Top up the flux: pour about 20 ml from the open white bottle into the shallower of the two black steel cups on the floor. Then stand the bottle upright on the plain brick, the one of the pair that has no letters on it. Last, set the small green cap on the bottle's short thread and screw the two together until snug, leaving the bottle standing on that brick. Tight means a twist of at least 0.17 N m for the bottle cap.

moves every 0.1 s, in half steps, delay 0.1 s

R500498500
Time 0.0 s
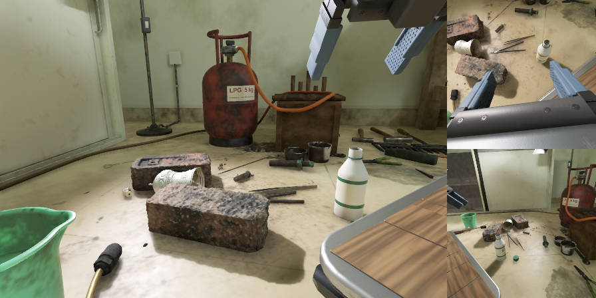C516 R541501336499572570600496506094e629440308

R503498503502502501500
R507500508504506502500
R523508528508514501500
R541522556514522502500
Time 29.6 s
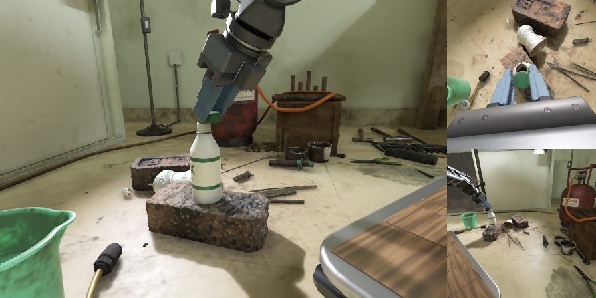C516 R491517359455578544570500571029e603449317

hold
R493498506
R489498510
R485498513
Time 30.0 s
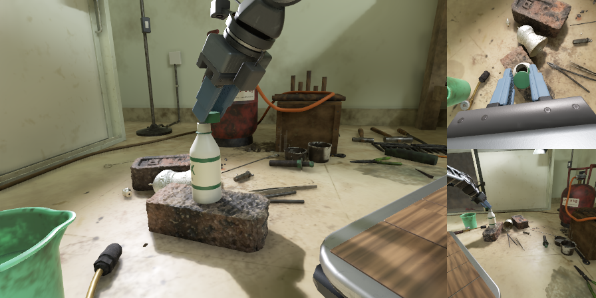C516 R490517360455578544570500571029e603449317

R485500513
R488498512
R492498507
hold
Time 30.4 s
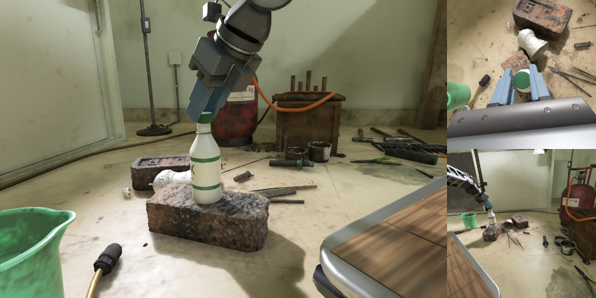C516 R487518363455578544570500571029e599449318

R500496500
hold
hold
hold
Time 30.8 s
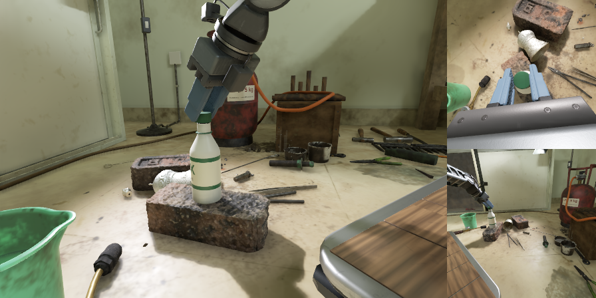C516 R487518363455578544570500571029e599449318

R503498499
hold
hold
R500496500
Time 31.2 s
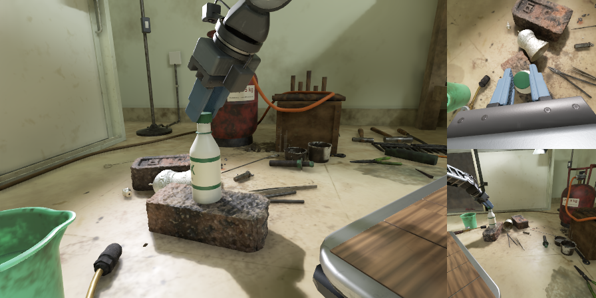C516 R487518363455578544570500571029e599449318

hold
hold
R500498500
R500502500
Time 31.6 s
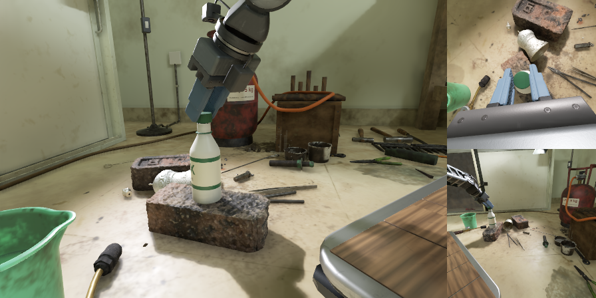C516 R487518363455578544570500571029e599449318

R500504500
R500504500
R500502500
R501502498
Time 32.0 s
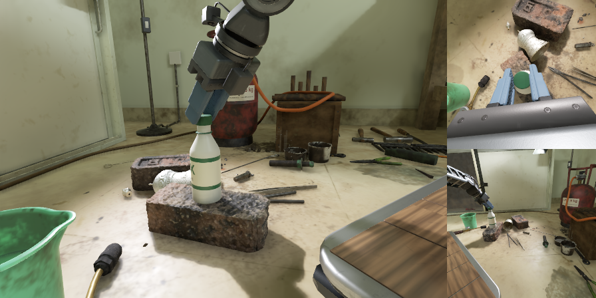C516 R487519363455578544570500571029e599449318

R501504498
R500504500
R500504500
R500502500500500500500
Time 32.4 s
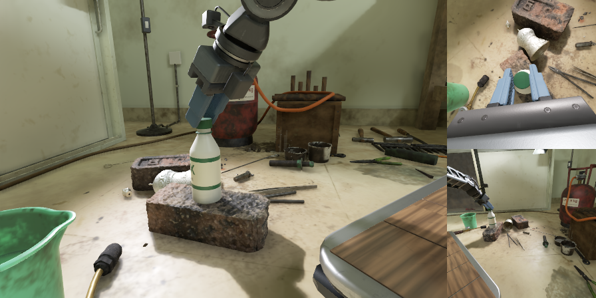C516 R487521363455578544570500571029e598449318

R500504500
hold
hold
R500502500
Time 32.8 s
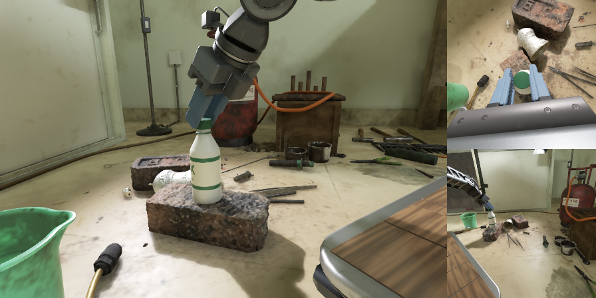C516 R487521363455578544570500571029e598449318

hold
hold
R500496500
hold
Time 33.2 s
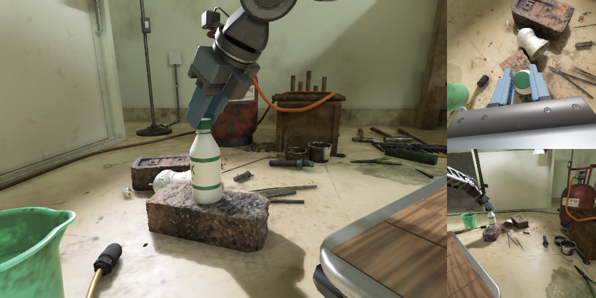C516 R487521363455578544570500571029e598449318

hold
hold
R500496500500500500527
hold
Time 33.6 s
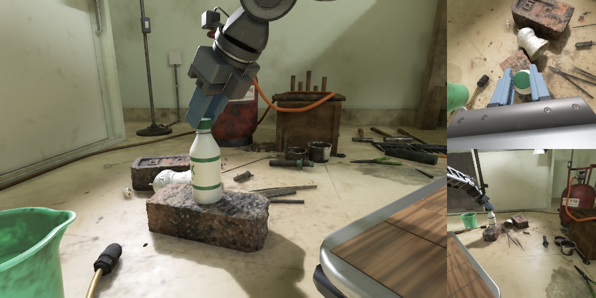C516 R487521363455578544570500571029e598449318

hold
hold
hold
hold
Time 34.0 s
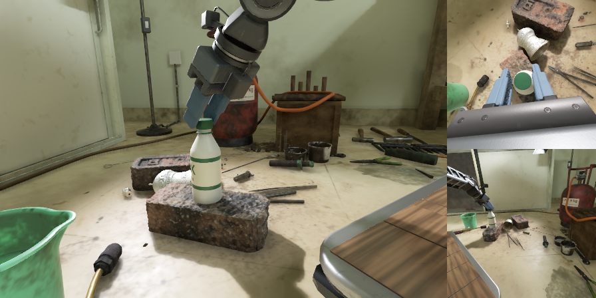C516 R487521363455578544570500571041e598449318

hold
hold
R500498500498500499500
R500498500493500492500
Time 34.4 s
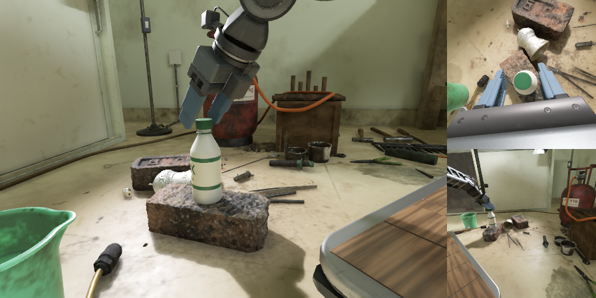C516 R487521363455578544570500571056e598449318

R500500500487500485500
R501500498480500480500
R503502497478500477500
R502500496476500476500
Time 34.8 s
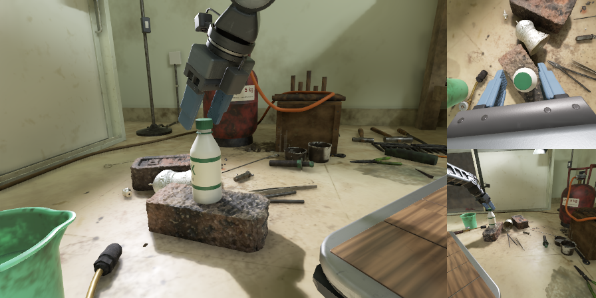C516 R487521363463586537570500571056e594450320

R504502495474500475500
R504500495476500476500
R504500495476500476500
R504500495476500476500
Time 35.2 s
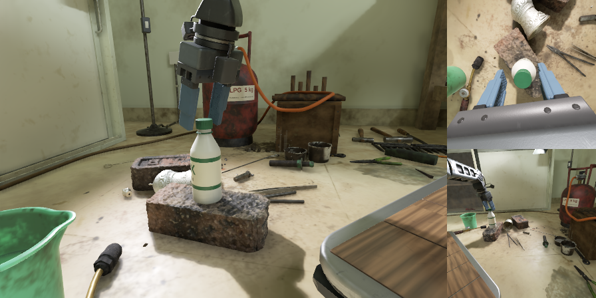C516 R488522362480596520570500571056e584450323

R504498495476500476500
R504498495479500479500
R503496497485500484500
R503496499493500492500
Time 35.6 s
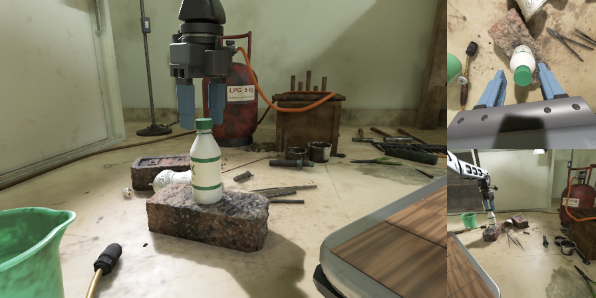C516 R488523361497600503570500571056e574449327

hold
hold
R503498497500500500484
R506500496500500500460
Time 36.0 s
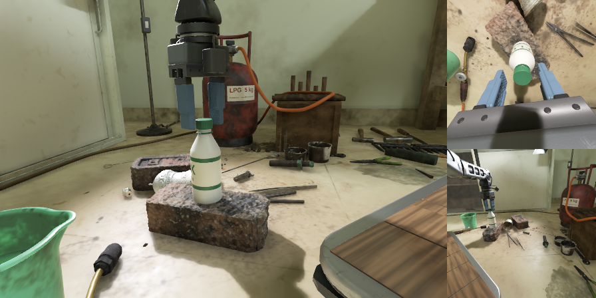C516 R489523361500600500570500571056e572449328

R505500498500500500460
R503498499500500500460
R500498500500500500460
R500496500500500500460
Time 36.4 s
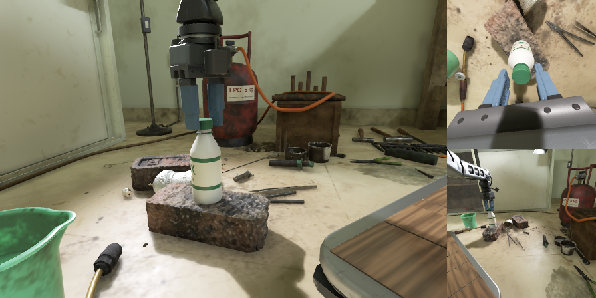C516 R490523361500600500570500571040e572449327

R500496500
hold
hold
hold
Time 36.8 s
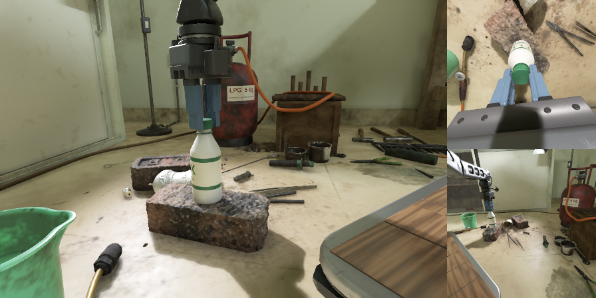C516 R490523361500600500570500571028e572449328

hold
R500500500
R503504499
R505510498
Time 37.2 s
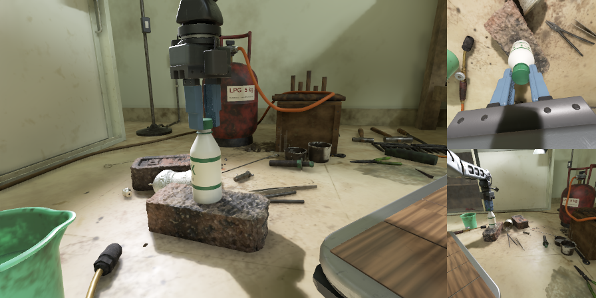C516 R490523361501600500570500571028e572449328

R505516498
R505522498
R508524497
R508524497500512500500
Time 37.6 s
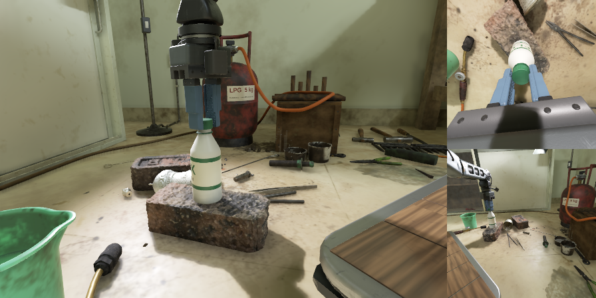C516 R490523361500600500570500571028e572449328

R508524497500532500500
R508526497500554500500
R508526497501572498500
R508526497501582498500
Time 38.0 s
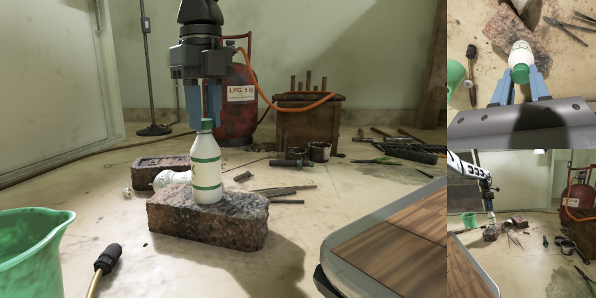C516 R490523361500600500584500554028e572449327

R508526497503586499500
R510526498503586499500
R510524498501586498500
R510524498502588496500
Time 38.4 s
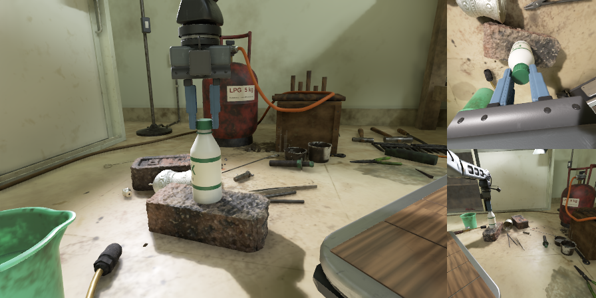C516 R489523361500600500600500496028e572449327

R510526498502588496500
R510526498502586496500
R512526499502586496500
R512526497502586496500
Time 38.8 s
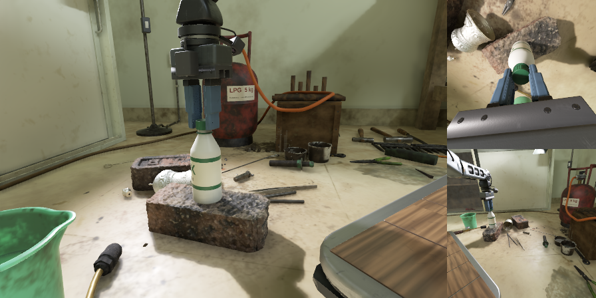C516 R489523361500600500578500438028e572449327

R512526497502586496500
R512526497500588496500
R512528497500588496500
R512528497500586496500
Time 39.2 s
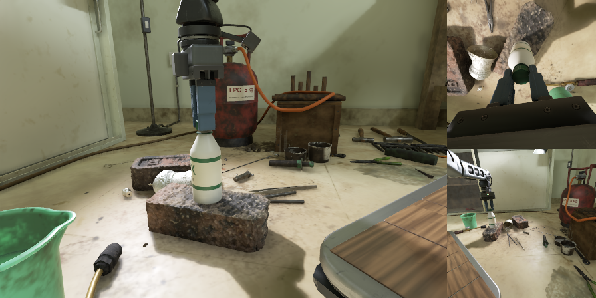C516 R489524361500600500526500403028e572449327

R513528495500586496500
R513528495500586496500
R513528495500586496500
R513528495500586496500
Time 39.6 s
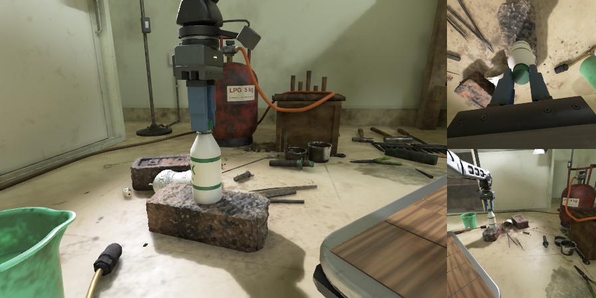C516 R489524361499600500464500407028e572449327

R511528494498586495500
R511528494498588495500
R511528494499588497500
R511528494499586497500
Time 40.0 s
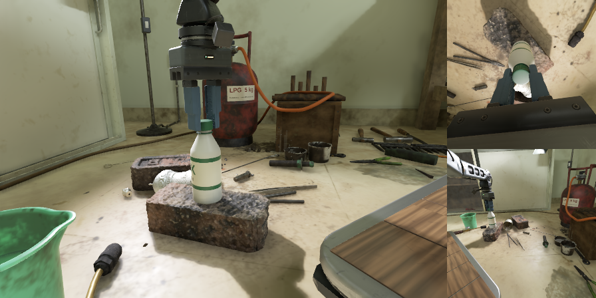C516 R489524361500600500416500446028e572449327

R511526494497584497500
R511526494497576497500
R510526493497548497500
hold
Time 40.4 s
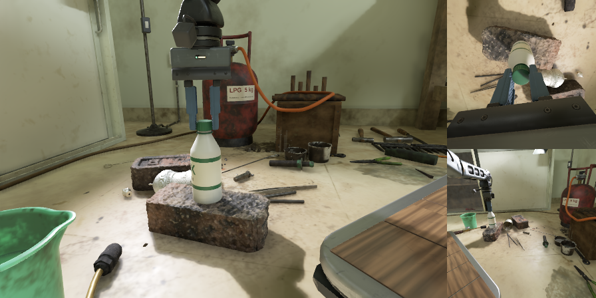C516 R489524361499600500400499503028e572449327

hold
hold
R510526493
hold
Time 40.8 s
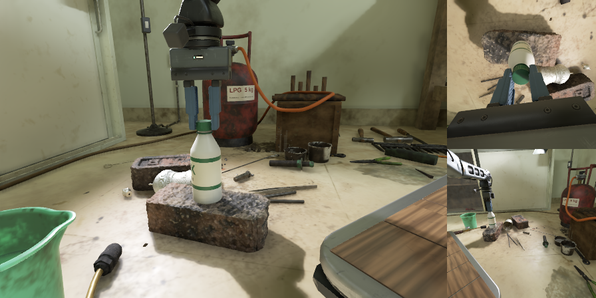C516 R489524361499600500401499511028e572449327

R511528494499506497500
R511528494497514497500
R511528494497524497500
R511528494499536497500
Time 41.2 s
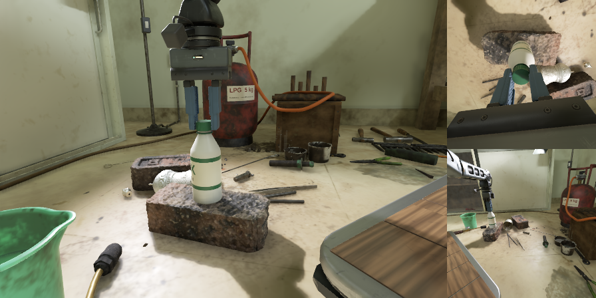C516 R489524361500600500401500516028e572449327

R511528494496544498500
R510526493496546498500
R510528493497546497500
R510528493496546498500
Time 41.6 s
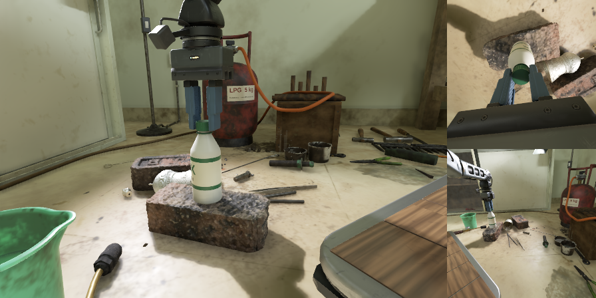C516 R490524361499600500410499544028e572449327

R510528493498540499500
R511526496498530499500
R511526496496522498500
R500498500500492500500
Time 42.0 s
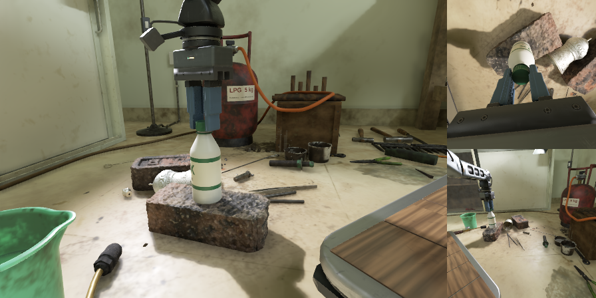C516 R490524361499600500425499566028e572449327

hold
hold
hold
hold
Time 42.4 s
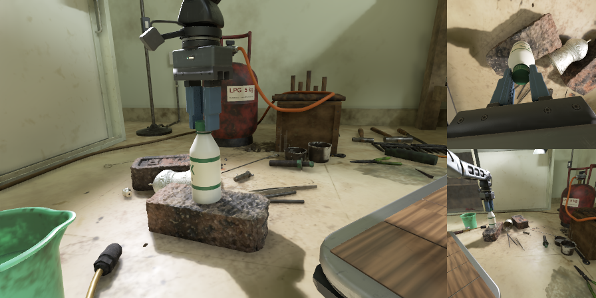C516 R489524361499600499423500563028e572449327

R503498499500500500532
hold
hold
R500498500
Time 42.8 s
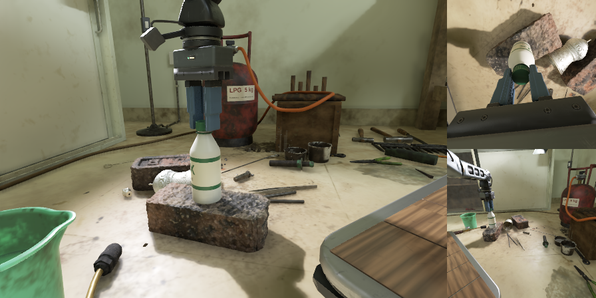C516 R490524361499600500423499563029e573449327

hold
hold
hold
hold
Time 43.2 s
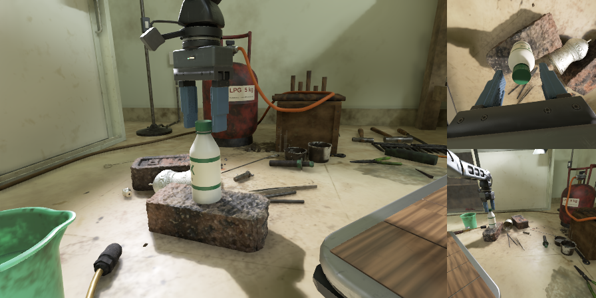C516 R490524361499600499423500563060e572449327

R500490500500500500534
R501476498
R506454496503500503500
R517430492505500509500
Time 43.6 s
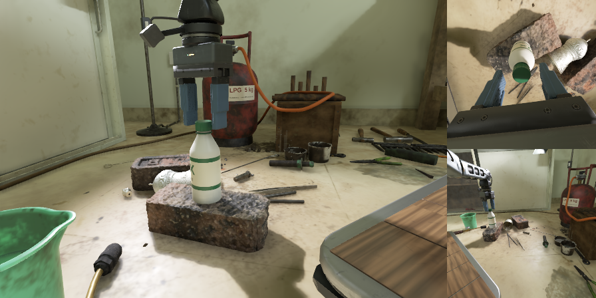C516 R490522361499600499423500563060e573449327

R533418486508500517500
R554422478511500525500
R564436474511500529500
R564452474510500526500
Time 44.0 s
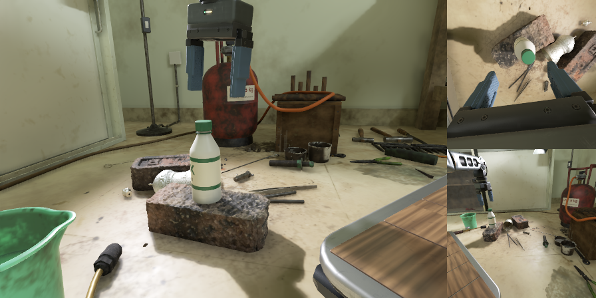C516 R496507358487599505424487563090e588450323

R551466479508500521500
R535478485507500514500
R519486491503500508500
hold
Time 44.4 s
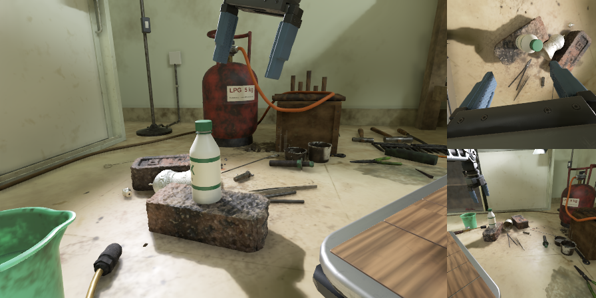C516 R507499354472595511427471562094e609448317

hold
hold
hold
hold
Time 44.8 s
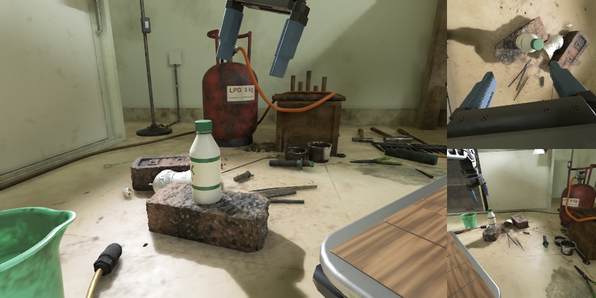C516 R508498354471595511427470562094e610447316

R501500498
hold
hold
R500498500
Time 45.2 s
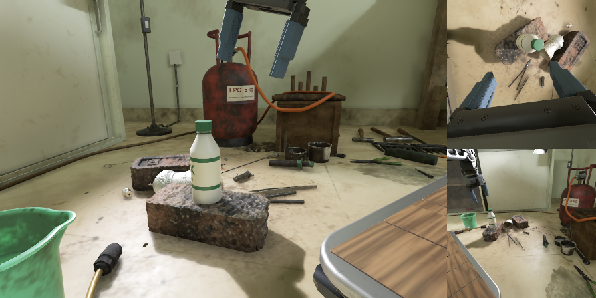C516 R508499353471595511427470562094e610447316

hold
hold
hold
hold
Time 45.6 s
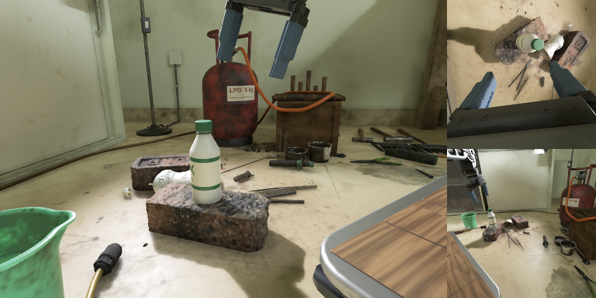C516 R508499353471595511427470562094e610447316

hold
hold
hold
hold
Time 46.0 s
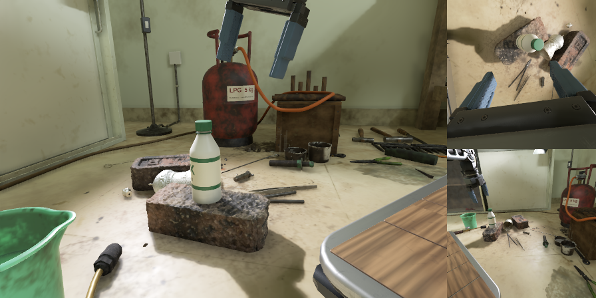C516 R508499353471595511427470562094e610447316

hold
hold
hold
hold
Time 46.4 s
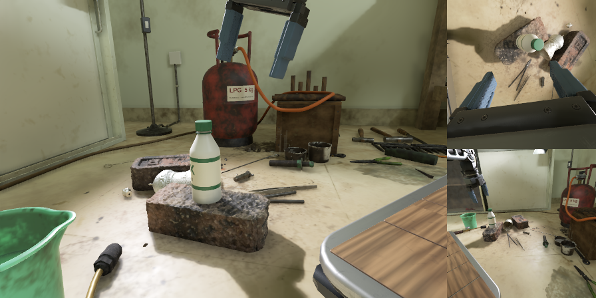C516 R508499353471595511427470562094e610447316

hold
hold
hold
hold
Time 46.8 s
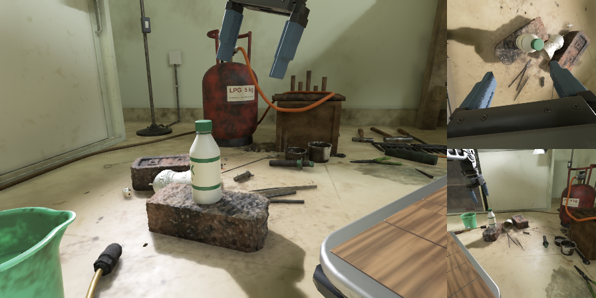C516 R508499353471595511427470562094e610447316

done
